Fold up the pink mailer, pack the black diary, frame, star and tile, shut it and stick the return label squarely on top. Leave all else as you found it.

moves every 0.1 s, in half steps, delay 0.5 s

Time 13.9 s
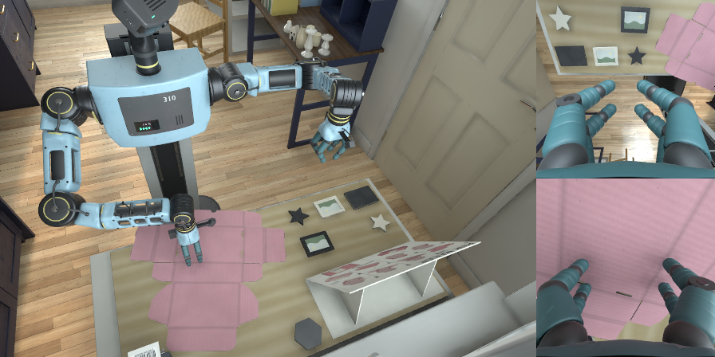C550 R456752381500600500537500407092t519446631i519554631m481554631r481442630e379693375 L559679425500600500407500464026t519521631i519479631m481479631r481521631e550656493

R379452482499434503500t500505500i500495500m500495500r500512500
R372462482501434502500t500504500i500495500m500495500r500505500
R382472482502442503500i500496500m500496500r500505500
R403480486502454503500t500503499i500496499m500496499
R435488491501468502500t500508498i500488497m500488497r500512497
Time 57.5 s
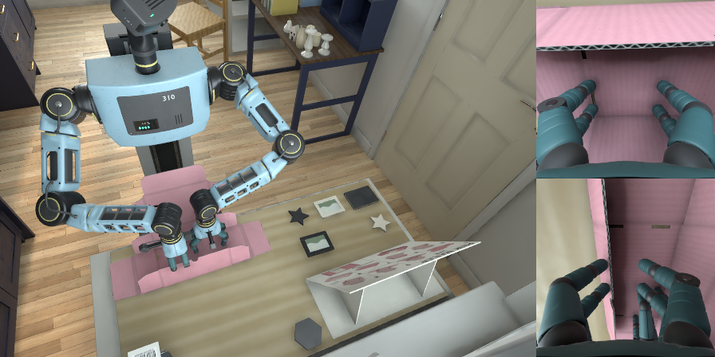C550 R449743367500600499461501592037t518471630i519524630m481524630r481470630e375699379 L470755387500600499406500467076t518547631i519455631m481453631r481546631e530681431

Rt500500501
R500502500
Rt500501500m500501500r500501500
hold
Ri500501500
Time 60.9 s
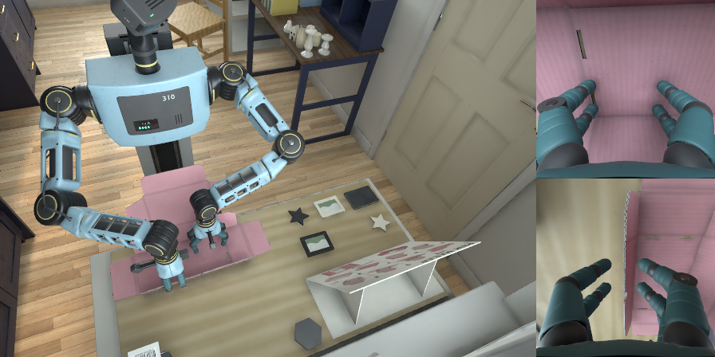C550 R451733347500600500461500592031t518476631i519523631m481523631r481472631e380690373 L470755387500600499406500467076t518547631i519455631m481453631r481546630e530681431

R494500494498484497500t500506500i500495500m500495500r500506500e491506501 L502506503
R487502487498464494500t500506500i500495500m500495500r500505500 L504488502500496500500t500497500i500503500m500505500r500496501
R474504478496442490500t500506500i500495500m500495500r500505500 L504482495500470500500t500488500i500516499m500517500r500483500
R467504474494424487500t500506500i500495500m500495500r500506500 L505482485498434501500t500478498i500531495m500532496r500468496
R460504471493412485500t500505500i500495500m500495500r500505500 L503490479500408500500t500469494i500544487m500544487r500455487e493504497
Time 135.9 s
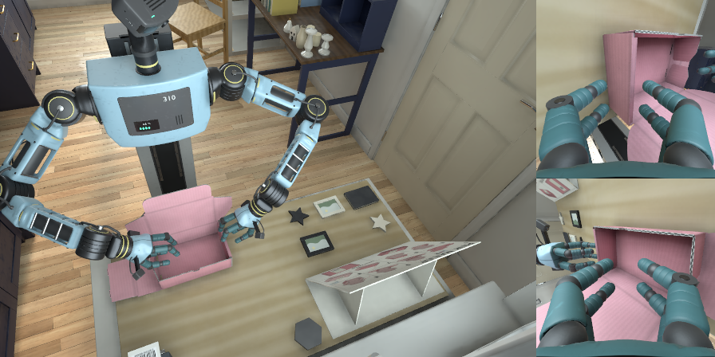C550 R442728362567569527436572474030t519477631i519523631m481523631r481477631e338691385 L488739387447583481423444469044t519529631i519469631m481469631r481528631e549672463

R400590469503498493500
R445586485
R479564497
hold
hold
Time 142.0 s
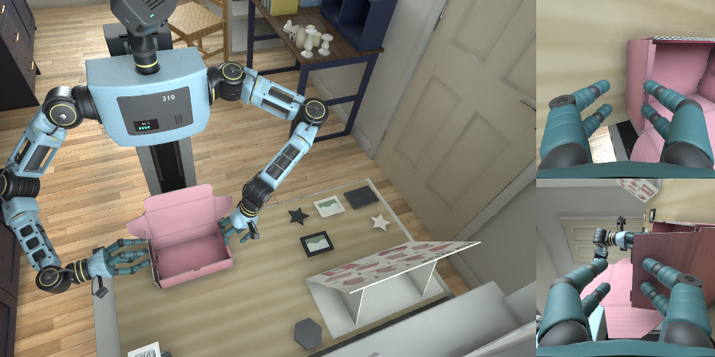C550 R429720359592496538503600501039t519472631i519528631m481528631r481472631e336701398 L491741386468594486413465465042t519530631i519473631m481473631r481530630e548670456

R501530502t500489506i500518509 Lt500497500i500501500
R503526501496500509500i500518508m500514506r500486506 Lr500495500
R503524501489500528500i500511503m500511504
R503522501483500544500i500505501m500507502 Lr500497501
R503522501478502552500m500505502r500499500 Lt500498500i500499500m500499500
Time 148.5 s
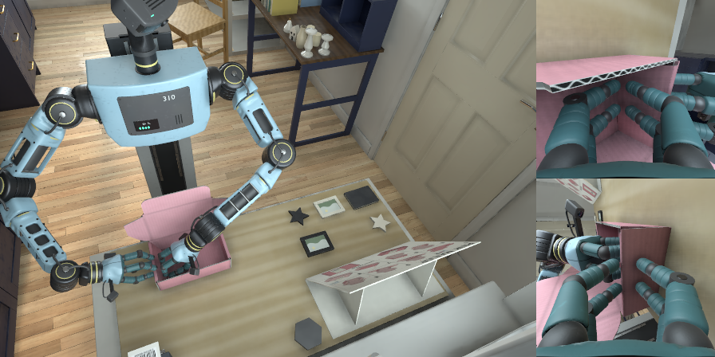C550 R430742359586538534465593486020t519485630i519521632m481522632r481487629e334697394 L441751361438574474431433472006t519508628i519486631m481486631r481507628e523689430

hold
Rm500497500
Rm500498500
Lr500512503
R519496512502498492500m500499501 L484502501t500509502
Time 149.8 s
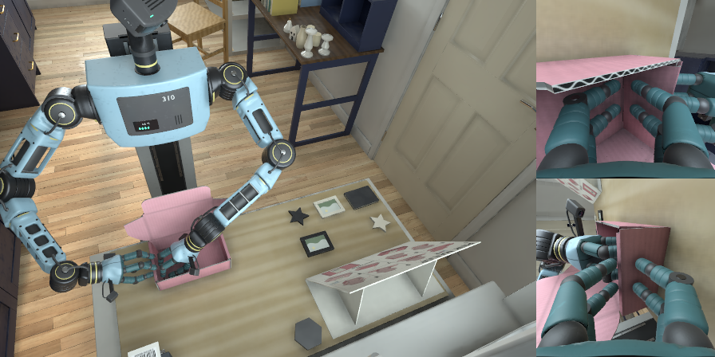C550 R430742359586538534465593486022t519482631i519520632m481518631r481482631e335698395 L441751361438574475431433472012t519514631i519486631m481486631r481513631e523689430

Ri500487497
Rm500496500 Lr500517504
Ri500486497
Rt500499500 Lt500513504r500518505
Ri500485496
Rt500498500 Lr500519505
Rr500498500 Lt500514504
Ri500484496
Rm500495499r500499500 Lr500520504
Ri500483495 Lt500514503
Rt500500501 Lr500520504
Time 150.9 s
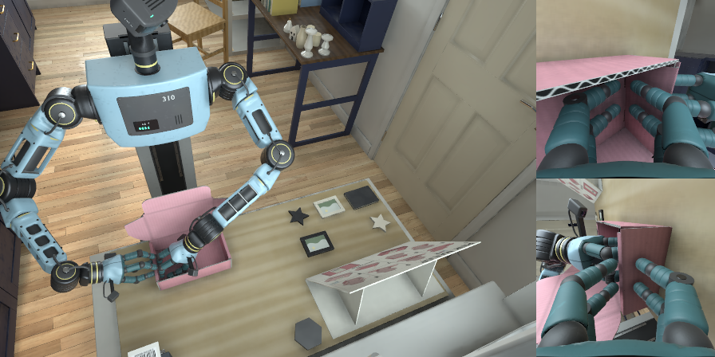C550 R431742359586537535465593486022t518482631i519520632m481519631r481482631e335698395 L439752361438574475431433472011t519513631i519486631m481486631r481513631e522690430

R519498512i500483495 Lt500514503
R520506513i500483495 Lt500514503r500521504
R520512513i500483495
R522516512500498496500t500501500i500483495
R523518514i500485496r500501500 L483498499t500515503r500521504
R523518514500498500500m500501502 L486498500
R523516514i500489497m500503502 L487498501r500522504
Rt501505499i500491498m500506503r500505500
Rt501507498m500508503r500507499 L488496500
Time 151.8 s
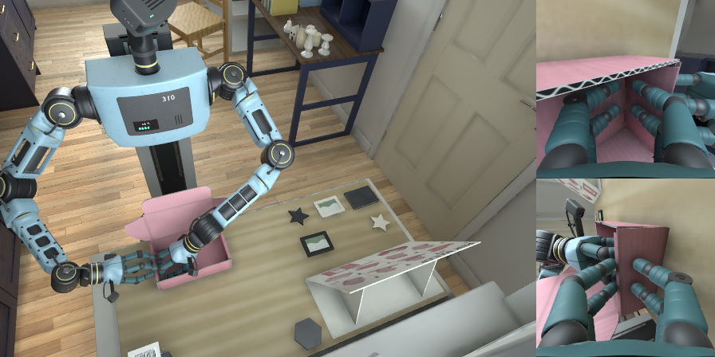C550 R430743359586537535466593486019t518481632i519516630m481515630r481481631e335698395 L440752361438574475431433472012t519514631i519486631m481486631r481513631e523690430

Rt501508498i500494499m500510504r500508499 L493492504
Rt500509498i500495500m500509503r500509499 L502490506t500513502
R519512512500498500500t500510498i500497500m500508502r500510498 L514484510t500512502
R516510511t500511498i500498501m500505501r500511498 L519480512r500519503
Rt500512497i500500501m500499499r500513497 L515484509t499509502
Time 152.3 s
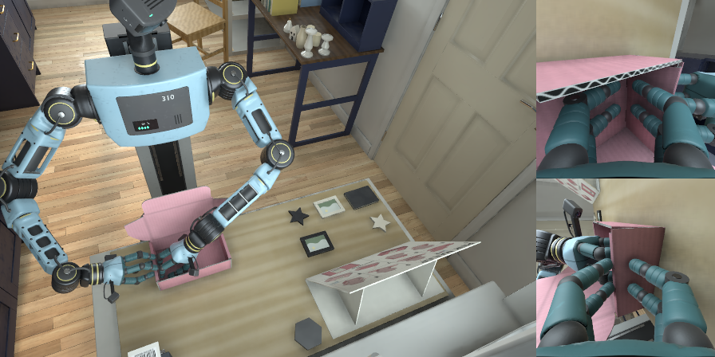C550 R430744359586537534465593486019t519477632i519512629m481511629r481477632e336699395 L440752361438574474431433472014t519516631i519486631m481486631r481515631e523690430

Rt500513497i500501502m500497499r500514497 Lt499505501r500512501
Rt500513497i500503502r500514497 Lt499501501r500508501
Rt500514496i500504502r500515496 Lt500498500r500504500
Rt500514496i500505502r500516496 Lt500496500r500502500
Rt500511496i500510502m500503499r500512496 L500494500t500500499i500495500m500495500r500505499
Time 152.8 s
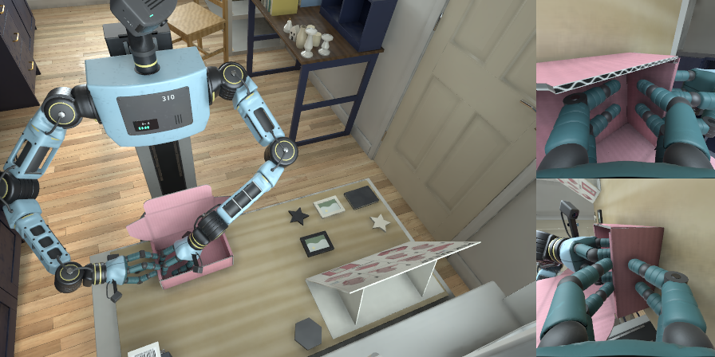C550 R432744360586537535466593485018t519477632i519511629m481522632r481477632e337699395 L443751363438574475431433472021t519523633i519486631m481486631r481523634e525689432

R510494508t500501497i500521502m500513499r500503497 L519478507t500510498i500483500m500483500r500518497
R508474509t500499497i500524502m500514499r500501497 L544454517t501522498i500471500m500472500r500533495
R498470511497500514500t500497498i500525501m500510500r500498498 L578426526503496501500t501531499i500463500m500464500r500546491
R485474514488500529500t500493501i500511500m500503500r500495500 L604406536506490498500t500527499i500469499m500469500r500534494
R479482516477498557500t500492502i500499500r500494501 L621400544511476495500
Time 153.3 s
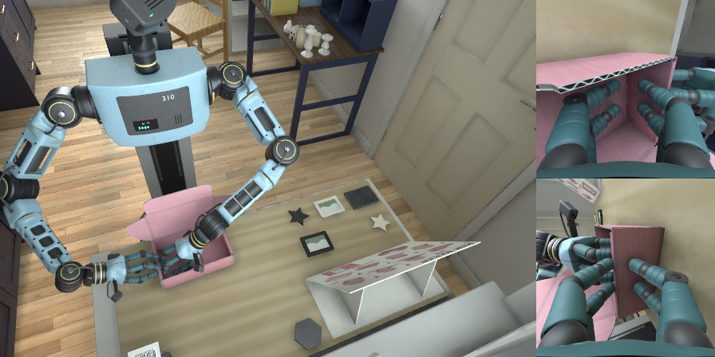C550 R432744360586537535466593485017t519479632i519512630m481519632r481478632e337699395 L444750363438574475431433472020t518522633i519486631m481485631r481524633e526689433

R480482510469498581500t500493502i500494500m500499500r500493501 L633406548519462493500t500507499m500490499r500498502
R484478501461498596500m500499500r500494501 L642428552525452491500r500490504
R488476493459500600500 L650452556529448489500
R492488491466504576500r500497501 L656474562530446488500r500493503
R496508493 L656486567530446488500
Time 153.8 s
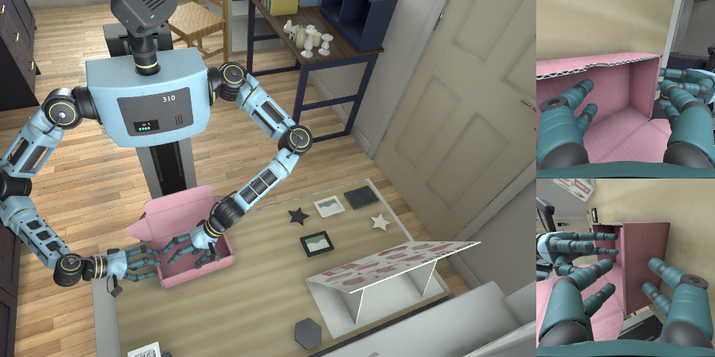C550 R432741362581548533456588482045t519475630i519537631m481531631r481477630e333695394 L458737367440575473432434468090t519554632i519448632m481448632r481567627e536683439

R497522499492502517500i500499500 L655494572529446489500
R498526501 L651498577529446489500
R499518503 L650502580530446488500
R498510501 L650504580530444488500
R498488501r500502500 L650506580530444488500
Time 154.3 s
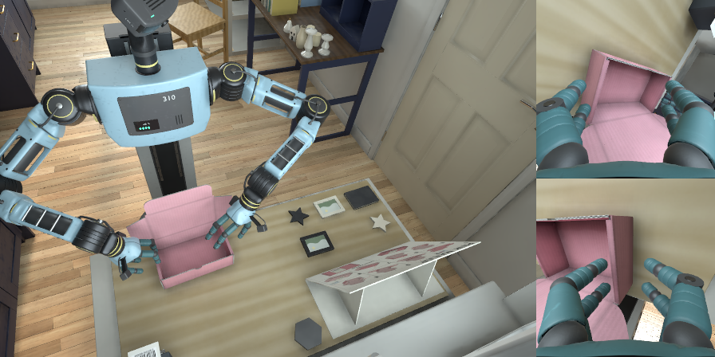C550 R428738361536592515415539465045t519470631i519531631m481530631r481470631e336685383 L489725379456584469445447435099t519558631i519442631m481442631r481559631e549670461

R498460501 L650506580529444486500
R498454501t500501500 L650506583529446486500
L651504584529446486500
L651504584529444486500
R498496501 L650504583529444486500
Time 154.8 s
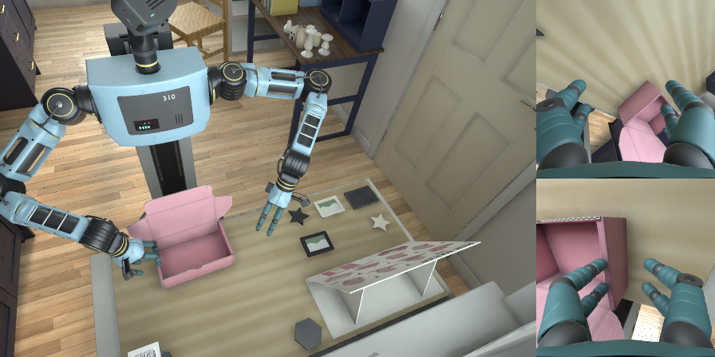C550 R428741361533594513413535464045t519469631i519530631m481530631r481468631e339686382 L522726396475593473475467409099t519558631i519442631m481442631r481558631e552661483

L650506583527446487500
L650506583526452488500
L650506583518464491500
L651504584
L652504586
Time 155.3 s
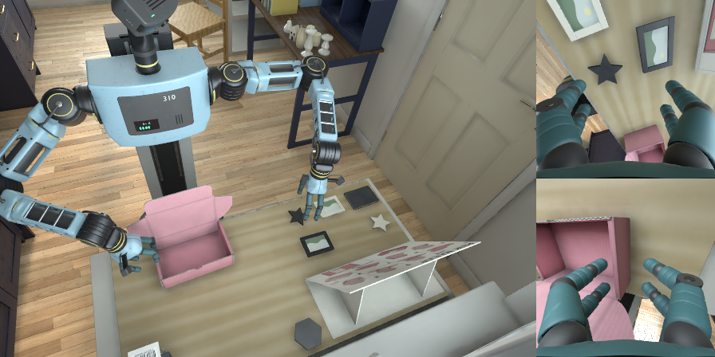C550 R428735361532594513413534464044t519470631i519530631m481530631r481470631e338684381 L552727412490598485508486401099t519558631i519442631m481442631r481558631e549656495

L651504584
L629504572
L599502558
L559500536
hold
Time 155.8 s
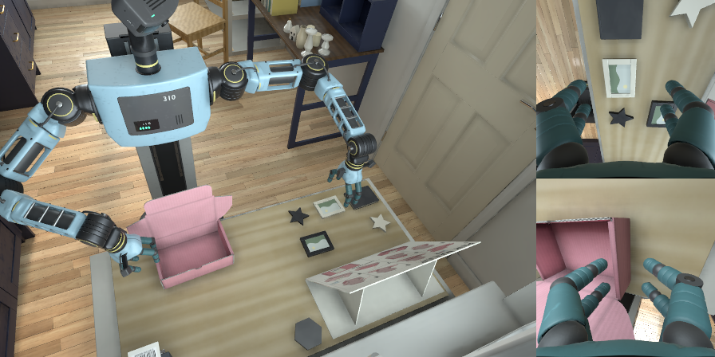C550 R428735361532594513413534464044t519470631i519530631m481530631r481470631e338684381 L588729431498600499538500408099t519558631i519442631m481442631r481558631e549656496

hold
hold
hold
hold
hold
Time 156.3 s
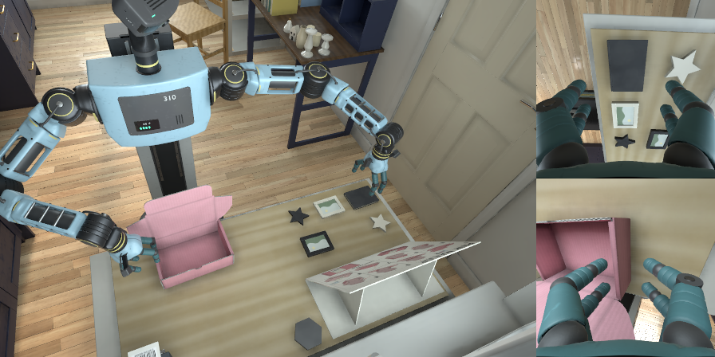C550 R428735361532594513413534464044t519470631i519530631m481530631r481470631e338684381 L610730444498600499539500408099t519558631i519442631m481442631r481558631e551659490

R496500500
hold
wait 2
R487478501497500507500t500502500i500498500m500498500r500502500 L500518500t500499500i500501500m500501500r500499500
R471458499495500510500t500504499i500494499m500494499r500506499 L504540500502500499500
R435452499493500519500t500501500i500499500m500499500r500501500 L507566500
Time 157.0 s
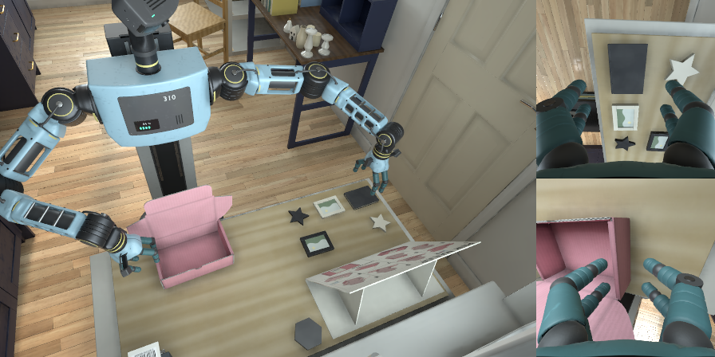C550 R428735361532594513413534464044t519470631i519530631m481530631r481470631e338684381 L611730444500600499539500408099t519558631i519442631m481442631r481558631e551659490

R401462497491502523500i500499500m500499500 L510584501
R377474497491502527500t500499500i500501500r500499500 L506594501
R367482497491502527500 L503594501
R365486496491502527500 L501576502
R367488497491502527500 L499552503t500494500i500506500m500506500r500495500
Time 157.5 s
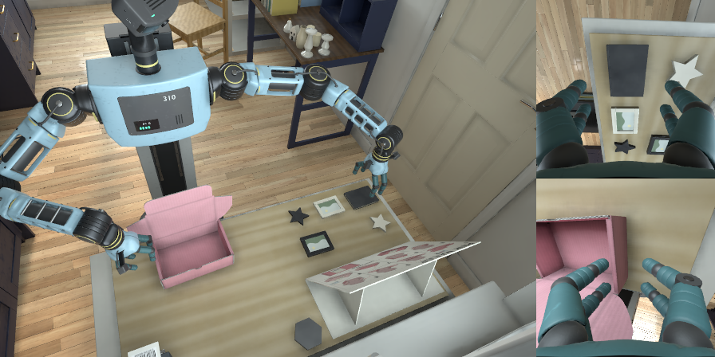C550 R426732361529595512412532464041t519471631i519529631m481529631r481472631e337682380 L611733444499600500539500408098t519557631i519443631m481443631r481557631e551660488

R389490497493500523500 L498526501t500488500i500512500m500512500r500489500
R415490497496500519500 Lt500488500i500512500m500512500r500489500
R450494499 Lt500489500i500511500m500512500r500489500
L498494501t500501500i500505500m500505500r500496500
R491500501 L498468501t500498500
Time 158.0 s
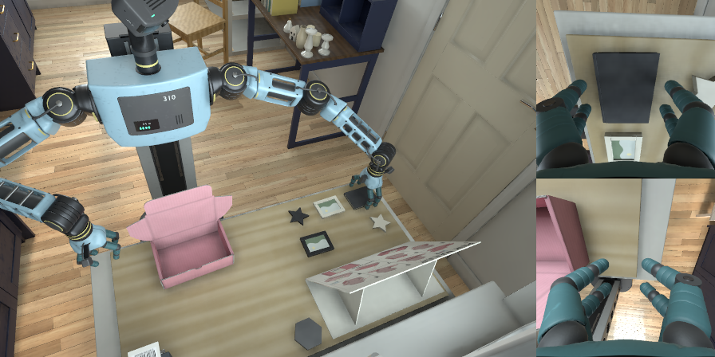C550 R398726359511599503407511464040t519472631i519528631m481528631r481472631e324671387 L613753444499600500539500408097t519557631i519443631m481443631r481557631e551669479

L498432501t500492500i500512500m500511500r500490500
L492394498t500485499i500519499m500519499r500481499
L479372492500502500500t500484499i500523499m500522499r500478499
L443382474500514500500
L408408456501526502500
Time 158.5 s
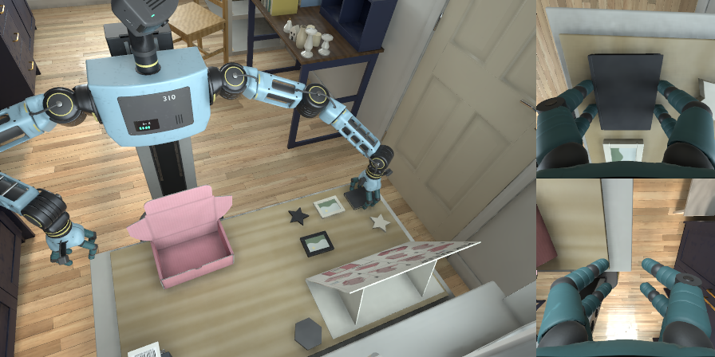C550 R385724358501600500407501464040t519472631i519528631m481528631r481472631e317664394 L613755444500600500539500408077t519546631i519453631m481454631r481547631e551670477

L381446443501536502500
L367474436499540503500
L360492433499540503500
L356498430499542503500
L356498430499542503500
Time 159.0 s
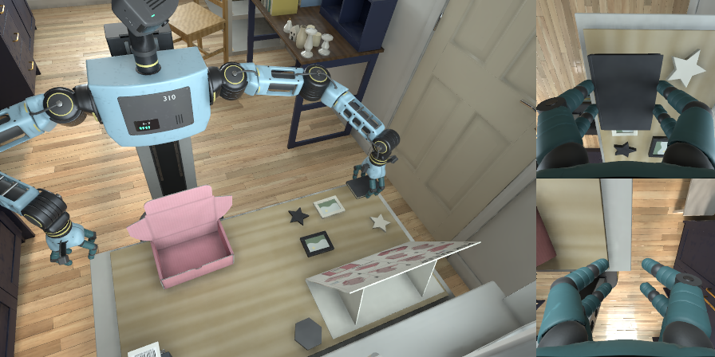C550 R385724359500600500407500464040t519472631i519528631m481528631r481472631e317664394 L610735442501600500536500407074t519545631i519454631m481455631r481545631e551660488

L356498430499542503500
L356500430499542503500
L356500430499542503500
L356500430499542503500
L356498430499542503500e509532428
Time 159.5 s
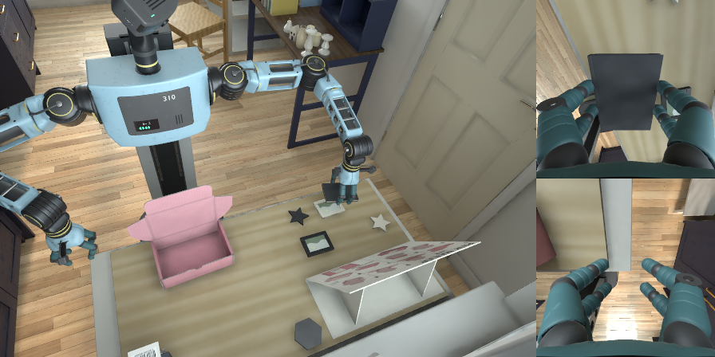C550 R384724358500600500407500464040t519472631i519528631m481528631r481472631e317664394 L583729428501600500509500400074t519545631i519454631m481455631r481545631e549656495

L359498431501542502500e506534416
L359498431501542502500e500536403
L359500431501542502500e493538396
L358500434498542501500
L359498435498542501500
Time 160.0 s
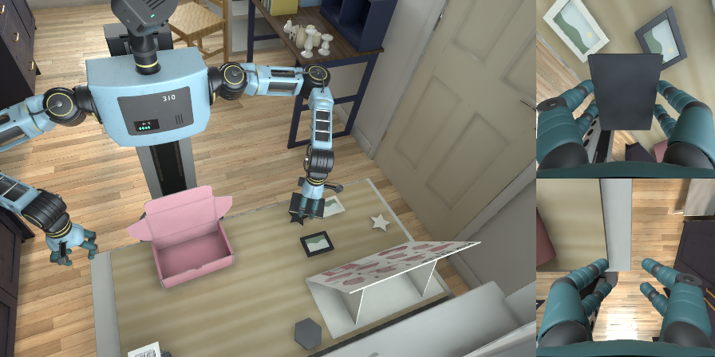C550 R384724358500600500407500464040t519472631i519528631m481528631r481472631e317664394 L552729413501600500478500402074t519545631i519454631m481455631r481545631e551660488

L357496439498542501500
L355496443498540501500
L352496450498540501500
L351494455498540501500
L349492461499542503500
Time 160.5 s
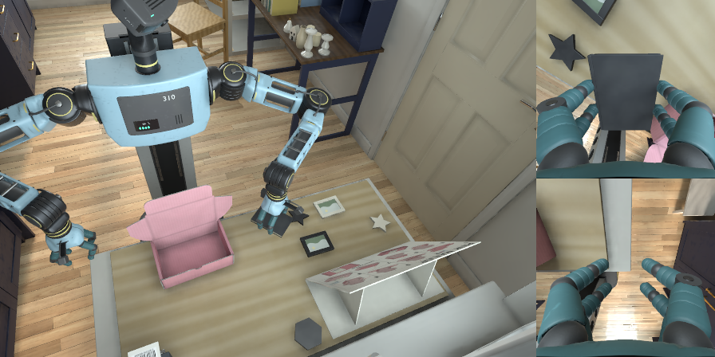C550 R384725358500600500407500464040t519472631i519528631m481528631r481472631e317664394 L519729395501600501446501416074t519545631i519454631m481455631r481545631e551668467

L350492462499542503500
L355492462498540501500
L378494469498534501500
L408496478498526501500
L449496490
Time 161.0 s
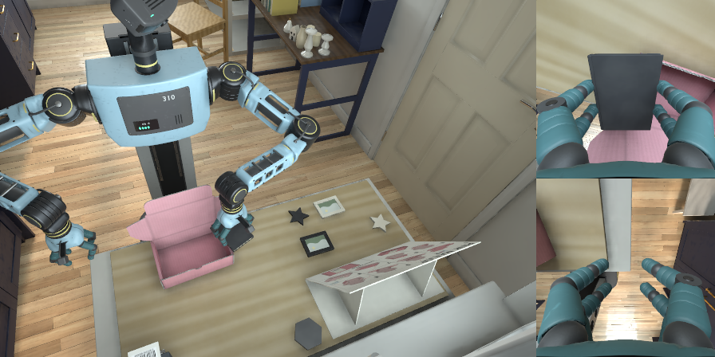C550 R384725358500600500407500464040t519472631i519528631m481528631r481472631e317663394 L487728383501600501423501437074t519545631i519454631m481455631r481545631e540675441

L479498497
hold
hold
hold
hold
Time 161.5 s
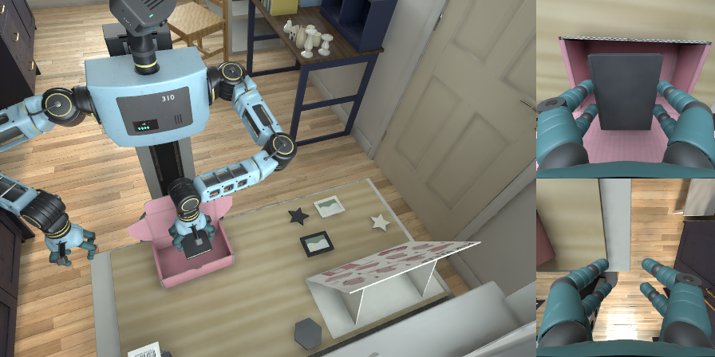C550 R384725358500600500407500464040t519472631i519528631m481528631r481472631e317663394 L460727375501600501409501459074t519545631i519454631m481455631r481545631e522676422

hold
L502498503
R502498503 L505498504
hold
R502498503
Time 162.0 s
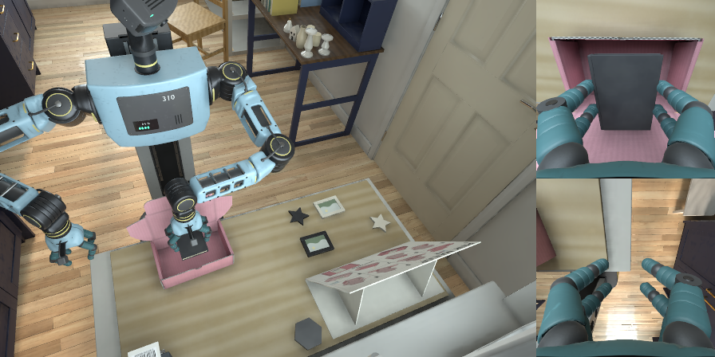C550 R384725358500600500407500464040t519472631i519528631m481528631r481472631e317663394 L459727375500600500409500460074t519545631i519454631m481455631r481545631e520676421

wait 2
L499522506
L497546507
L498574508
L497592507
L499604506
